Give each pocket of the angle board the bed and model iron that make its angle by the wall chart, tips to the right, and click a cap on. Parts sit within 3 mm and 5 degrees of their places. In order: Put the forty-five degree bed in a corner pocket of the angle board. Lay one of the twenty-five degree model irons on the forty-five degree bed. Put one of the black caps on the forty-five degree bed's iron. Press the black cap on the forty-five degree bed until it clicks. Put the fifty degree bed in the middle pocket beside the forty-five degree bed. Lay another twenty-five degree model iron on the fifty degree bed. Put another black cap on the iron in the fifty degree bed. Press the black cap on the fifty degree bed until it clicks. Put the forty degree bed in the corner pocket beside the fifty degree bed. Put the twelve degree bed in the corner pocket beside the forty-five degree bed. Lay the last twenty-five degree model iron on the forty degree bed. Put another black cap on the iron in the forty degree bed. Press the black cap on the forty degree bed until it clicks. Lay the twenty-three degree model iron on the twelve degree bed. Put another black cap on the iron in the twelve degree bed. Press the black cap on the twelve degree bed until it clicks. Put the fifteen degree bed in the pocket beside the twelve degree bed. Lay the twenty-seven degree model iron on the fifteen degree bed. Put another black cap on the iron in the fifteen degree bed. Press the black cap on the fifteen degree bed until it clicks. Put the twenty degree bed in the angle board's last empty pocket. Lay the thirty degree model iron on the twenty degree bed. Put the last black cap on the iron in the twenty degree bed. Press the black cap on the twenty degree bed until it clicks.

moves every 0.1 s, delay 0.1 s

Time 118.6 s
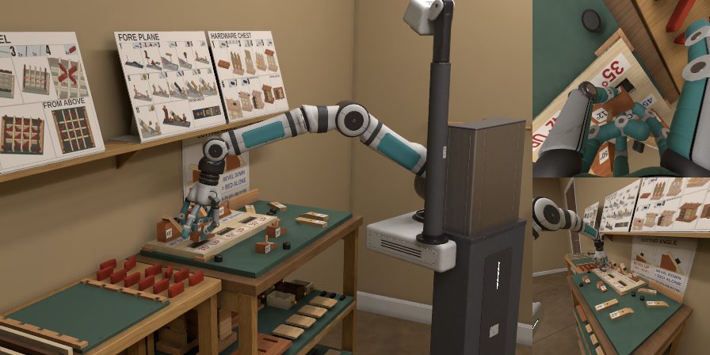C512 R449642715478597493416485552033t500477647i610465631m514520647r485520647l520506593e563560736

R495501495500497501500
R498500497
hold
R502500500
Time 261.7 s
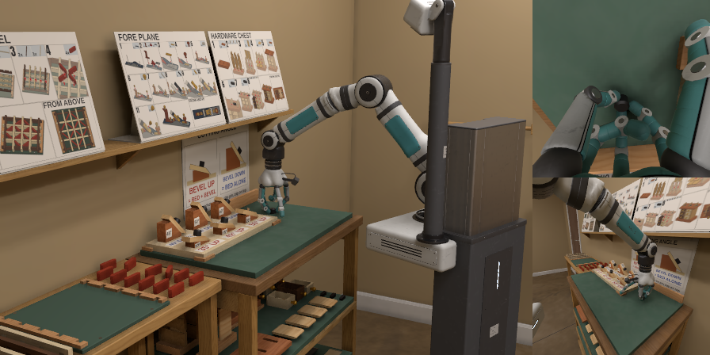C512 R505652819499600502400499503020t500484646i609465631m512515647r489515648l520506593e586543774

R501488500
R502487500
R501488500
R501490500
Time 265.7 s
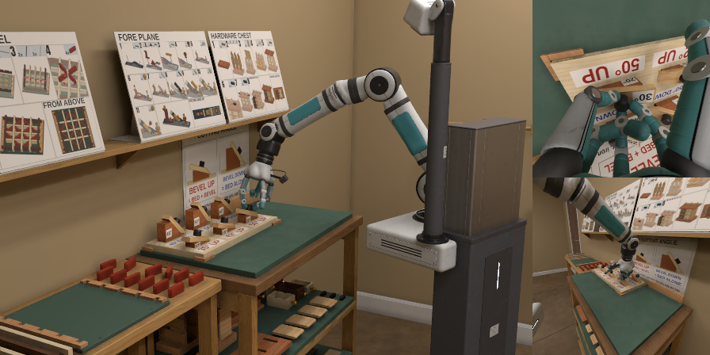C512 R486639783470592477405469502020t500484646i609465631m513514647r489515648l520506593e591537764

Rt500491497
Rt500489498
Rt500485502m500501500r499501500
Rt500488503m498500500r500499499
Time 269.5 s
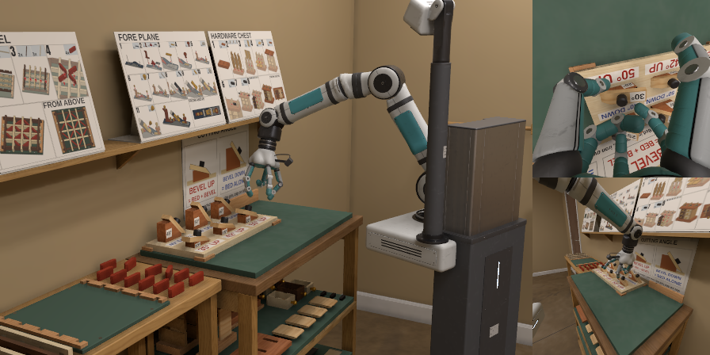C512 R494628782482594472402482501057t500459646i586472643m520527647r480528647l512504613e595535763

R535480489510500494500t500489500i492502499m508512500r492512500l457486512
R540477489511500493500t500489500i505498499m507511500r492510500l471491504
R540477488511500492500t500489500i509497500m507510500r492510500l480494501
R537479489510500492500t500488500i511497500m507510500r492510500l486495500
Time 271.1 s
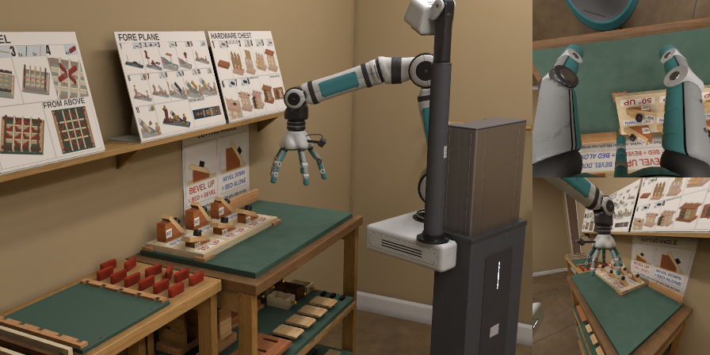C512 R524612774500600500400500498158t500409647i586472647m553573647r447572647l414472647e621526750

hold
hold
hold
hold
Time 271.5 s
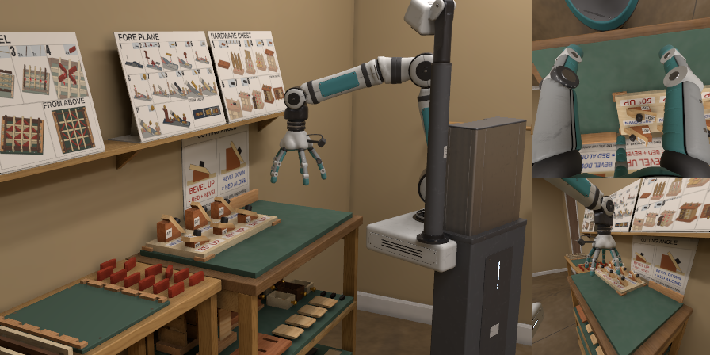C512 R524612774500600500400500498158t500409647i586472647m553573647r447572647l414472647e621526750

hold
hold
hold
hold
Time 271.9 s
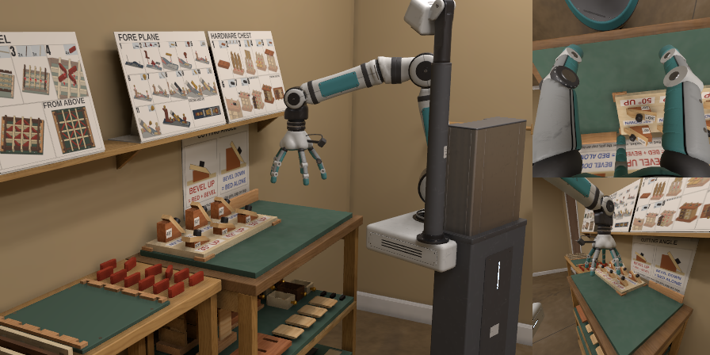C512 R524612774500600500400500498158t500409647i586472647m553573647r447572647l414472647e621526750

done
